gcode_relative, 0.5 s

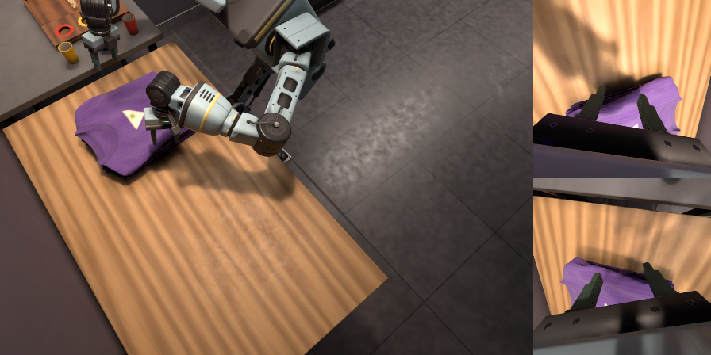R 562 -190 161, 24 1 -97, -90 -36 -23, 70. L 565 210 163, 25 1 -97, 90 -38 23, 55. Base. Camera 689 856 1114, -28 -33 -90, -79 62 1

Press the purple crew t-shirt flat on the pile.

T1 G91 G1 X33.2 Y-1.8 Z-12.4 A0.6 B4.0 C-6.5 S69.7
T2 G91 G1 X35.7 Y1.4 Z-12.6 A-1.2 B4.2 C8.3 S54.9
